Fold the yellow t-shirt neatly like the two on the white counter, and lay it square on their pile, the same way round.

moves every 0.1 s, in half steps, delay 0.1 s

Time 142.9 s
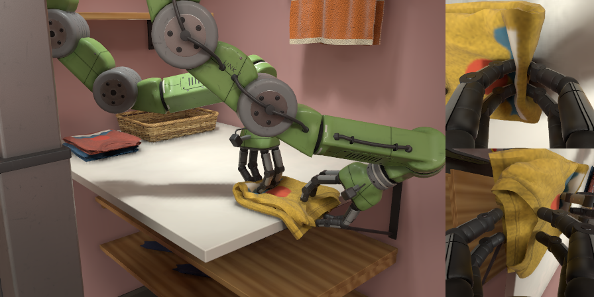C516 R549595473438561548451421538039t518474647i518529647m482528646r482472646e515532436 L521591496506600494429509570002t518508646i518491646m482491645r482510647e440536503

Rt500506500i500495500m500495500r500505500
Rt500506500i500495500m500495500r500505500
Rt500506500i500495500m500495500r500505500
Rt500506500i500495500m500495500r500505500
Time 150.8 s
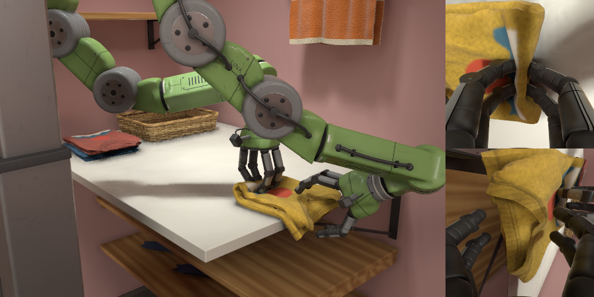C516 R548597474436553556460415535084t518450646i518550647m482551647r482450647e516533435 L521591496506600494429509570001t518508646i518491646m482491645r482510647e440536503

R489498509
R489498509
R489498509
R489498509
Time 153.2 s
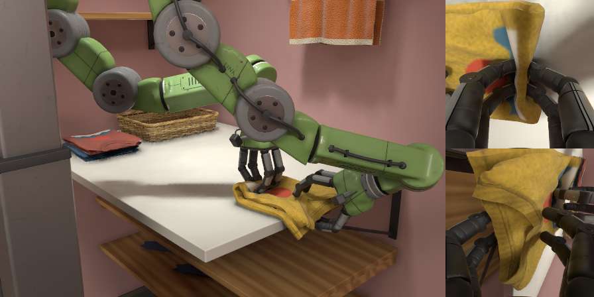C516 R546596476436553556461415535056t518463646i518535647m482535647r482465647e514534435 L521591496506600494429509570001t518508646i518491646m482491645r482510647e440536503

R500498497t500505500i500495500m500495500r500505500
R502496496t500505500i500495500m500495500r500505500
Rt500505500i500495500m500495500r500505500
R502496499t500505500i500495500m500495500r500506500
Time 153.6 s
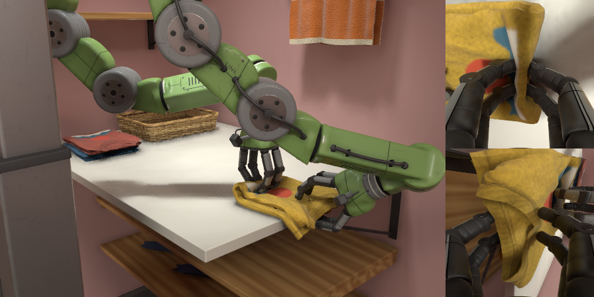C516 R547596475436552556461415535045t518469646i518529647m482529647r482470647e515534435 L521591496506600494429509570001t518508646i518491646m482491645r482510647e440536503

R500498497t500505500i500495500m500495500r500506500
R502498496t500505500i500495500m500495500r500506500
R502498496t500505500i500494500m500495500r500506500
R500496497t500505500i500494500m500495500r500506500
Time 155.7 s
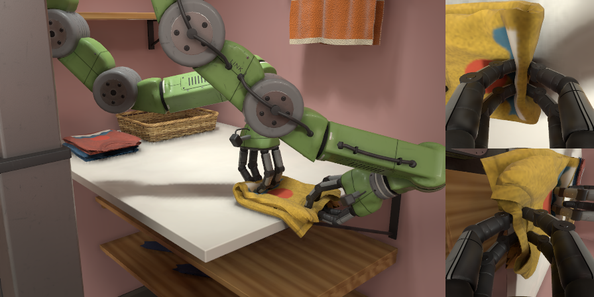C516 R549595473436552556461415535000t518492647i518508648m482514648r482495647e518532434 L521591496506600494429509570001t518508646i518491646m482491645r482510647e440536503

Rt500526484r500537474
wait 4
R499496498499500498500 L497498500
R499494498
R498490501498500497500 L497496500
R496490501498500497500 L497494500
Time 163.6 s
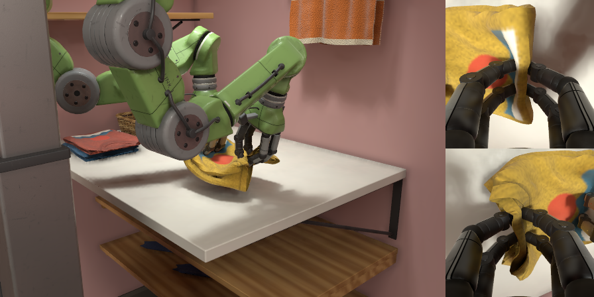C516 R515576500474593527435463566000t518491648i518507648m482513647r482494648e477542434 L490576523504600496430505571001t518508646i518491646m482491645r482510647e417539507

hold
R493498501 L494500502
R488498504 L489500506
R483498508 L483500508
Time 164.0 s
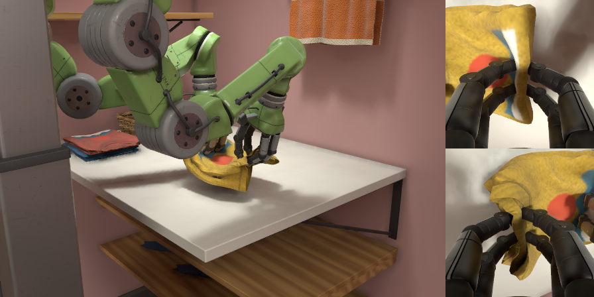C516 R514576500474593527435463566000t518491648i518507648m482513647r482494648e477542434 L489576523504600496430505571001t518508646i518491646m482491645r482510647e417539507

R479496512 L479498512
R473496514 L472500517500502500500
R468494518499502498500 L470498521
R463494521 L466500524
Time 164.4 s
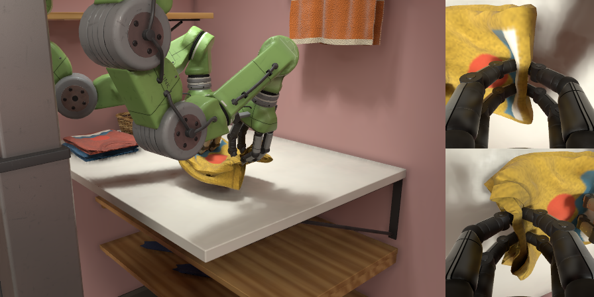C516 R510576503474593526435463566000t518491648i518507648m482513647r482494648e476542433 L485576526504600496430505571001t518508646i518491646m482491645r482510647e413539506

R459494522 L461498525
R456494525500500500500 L457500529
R451494528499502498500 L453500531501502502500
R448494531 L452500533
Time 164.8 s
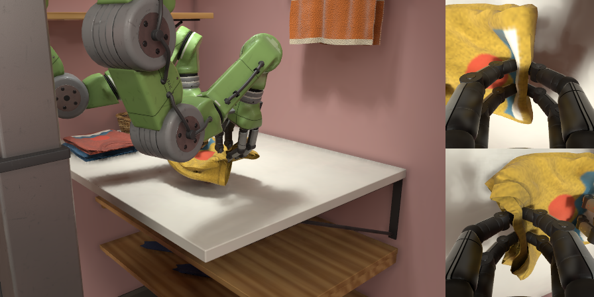C516 R501575508475593526435464567000t518491648i518507648m482513647r482494648e475543432 L477576532504600496430506572001t518508646i518491646m482491645r482510647e407538504

R449494532 L450500534
R448494534500502500500 L448500538500502500500
R446494535499502498500 L448498541
R444494536 L447500539501502502500
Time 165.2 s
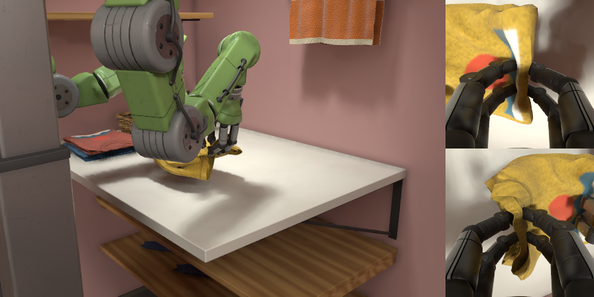C516 R490574515477594525436466569000t518491648i518507648m482513647r482494648e476544434 L466576540504600495432506573001t518508646i518491646m482491645r482510647e403537501

R444494536500502500500 L447500539
R446494535500502500500 L450500540
R446494535e501498512 L450498540503502500500e501504489
R449494535500502500500e500492510 L450500537e504508492
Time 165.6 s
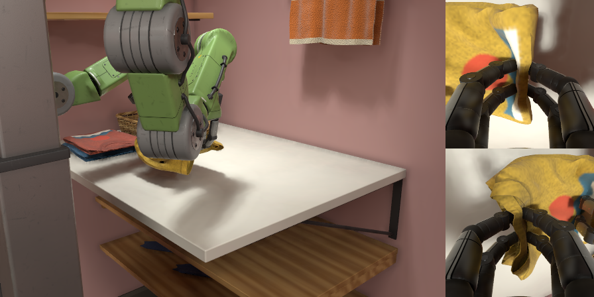C516 R479573522478594525436467570000t518491648i518507648m482513647r482494648e477544439 L456576548504600496432506573001t518508646i518491646m482491645r482510647e402537498

R499500498500500500500e500500500 L499498498500500500500e500500500
hold
hold
hold
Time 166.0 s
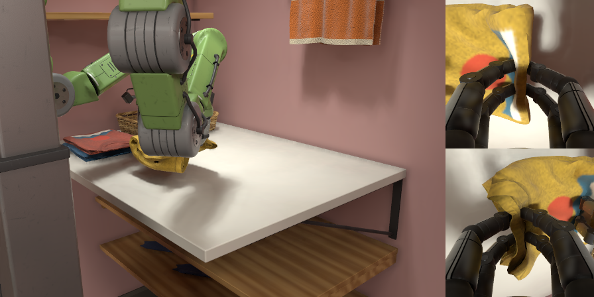C516 R477573523478594525436467570000t518491648i518507648m482513647r482494648e477544439 L454576549504600496432506574001t518508646i518491646m482491645r482510647e402537498

hold
hold
hold
hold
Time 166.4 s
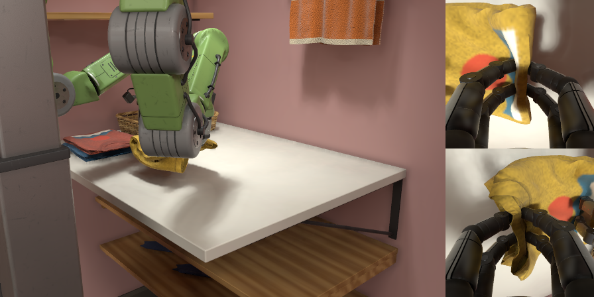C516 R477573523478594525436467570000t518491648i518507648m482513647r482494648e477544439 L454576549504600496432506573001t518508646i518491646m482491645r482510647e402537498

R500498497
hold
hold
hold
hold
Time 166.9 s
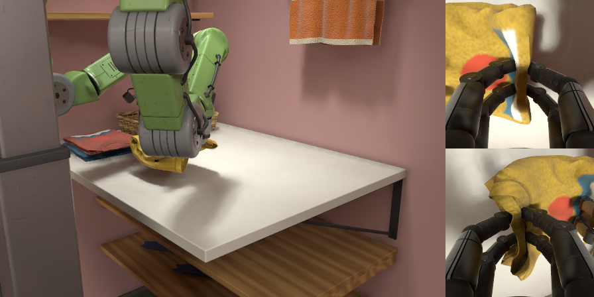C516 R477573523478594525436467570000t518491648i518507648m482513647r482494648e477544439 L454576549504600496432506573001t518508646i518491646m482491645r482510647e402537498

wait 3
R501500502 L501500502
R504498505 L504500505
R506498511 L506500511e508494507
R507498515e502496509 L507498515e509490508
R506498518500502500500e506502521 L506498518
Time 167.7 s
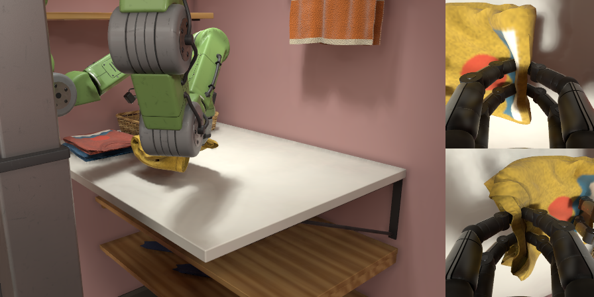C516 R478573525478594525436467570000t518491648i518507648m482513647r482494648e477543441 L455576551504600496432506573001t518508646i518491646m482491645r482510647e403535499

R506500518e506506523 L506500521
R504498522e507502525 L503500523
R500496526e506496523 L500496523503500500500
R493496523500502500500e504496522 L493498521
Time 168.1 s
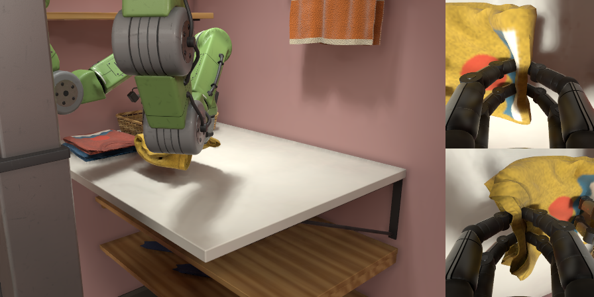C516 R479573530478594525437467570000t518491648i518507648m482513647r482494648e478543446 L456576556504600496432506573001t518508646i518491646m482491645r482510647e406536502

R488496520e502498519 L488498520
R482498519e501498517 L482498522
R479496522e500498520 L480498523500502500500
R476496524500502500500e499496521 L479498524
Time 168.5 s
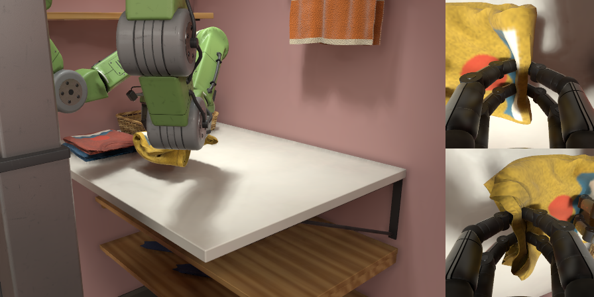C516 R476572535478594525438467571000t518491648i518507648m482513647r482494648e478543450 L453576560504600496432505573001t518508646i518491646m482491645r482510647e407535503

R476496524e497496522 L476500524501502502500
R474496523e497496522 L474498525
R474494523e497496522 L476498524
R476496519e498496520 L479498522
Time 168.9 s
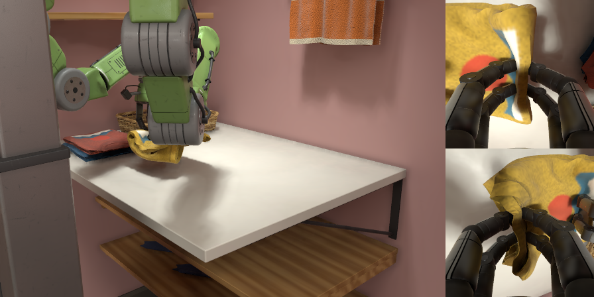C516 R471572540478595524438467572000t518491648i518507648m482513647r482494648e477542455 L448576566503600496433505574001t518508646i518491646m482491645r482510647e408535505

R481496518e498496517 L481498518
R484496512500502500500e498496514 L483498514
R489496509e499496511 L487498510
R494498502e498500504
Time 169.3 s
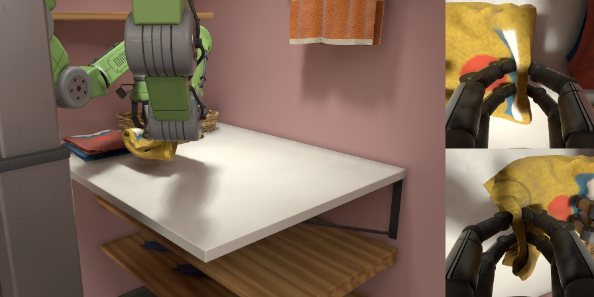C516 R467571544479595524439468572000t518491648i518507648m482513647r482494648e477541458 L445576570503600496433505574001t518508646i518491646m482491645r482510647e409534506

Re501500502
hold
hold
L499498498500502500500
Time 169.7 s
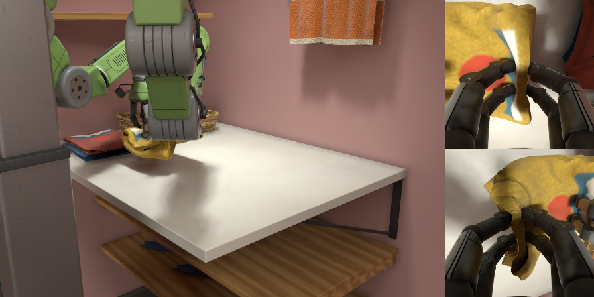C516 R467571544479595525439467572000t518491648i518507648m482513647r482494648e477541458 L444576570503600496433505574001t518508646i518491646m482491645r482510647e409534506

hold
hold
R502498496 L500500497
hold
hold
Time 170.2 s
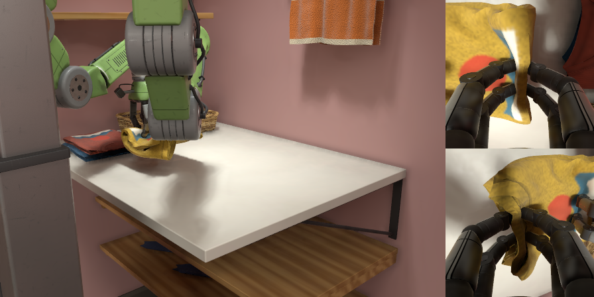C516 R467571544479595525439467572000t518491648i518507648m482513647r482494648e477541458 L444576570503600496434505575001t518508646i518491646m482491645r482510647e409534506

hold
R500500497
hold
R497498500 L496498501
R491498505 L489498506
R483498508 L485498510
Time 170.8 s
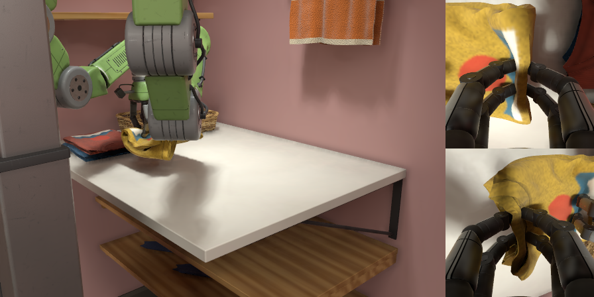C516 R467571544479595525439467572000t518491648i518507648m482513647r482494648e476541458 L444576571503600496434505575001t518508646i518491646m482491645r482510647e409534506

R480498510 L481498512
R480500513 L480498513
R478500514 L478498514
R476498514502500499500 L477498516
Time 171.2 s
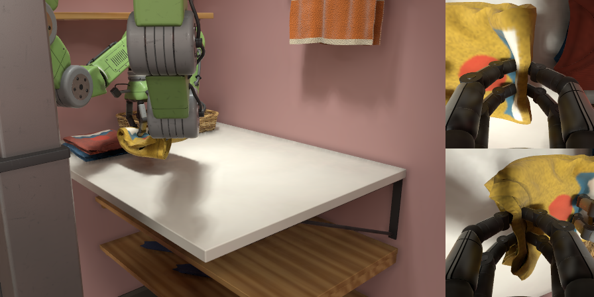C516 R463572547479595524439468572000t518491648i518507648m482513647r482494648e475541461 L440576573503600496434505575001t518508646i518491646m482491645r482510647e409534507

R476498514 L475498517
R472498517 L472498517
R472498519 L471498518
R469498519 L469498519
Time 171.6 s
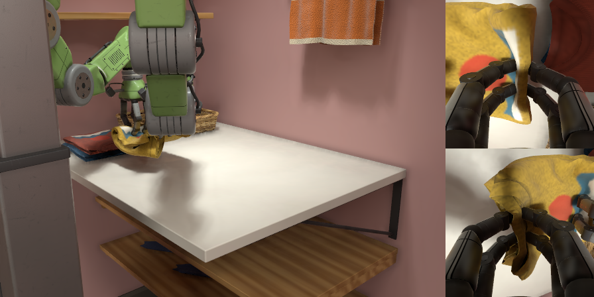C516 R457571551479595525439468572000t518491648i518507648m482513647r482494648e473539464 L434576577504600496434505575001t518508646i518491646m482491645r482510647e410533509

R469496519 L468498520
R468498520 L466498522
R465500520 L466498522
R465498520 L465498523
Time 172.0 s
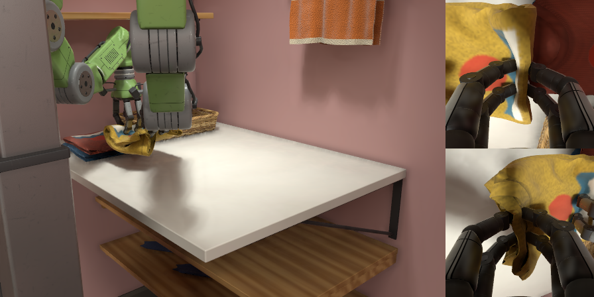C516 R449572557479595525439468572000t518491648i518507648m482513647r482494648e471538469 L427576583504600496434505575001t518508646i518491646m482491645r482510647e410532512

R463498521 L463498521
R463498521 L462498522
R463498521 L460498521
R463498521 L463496521
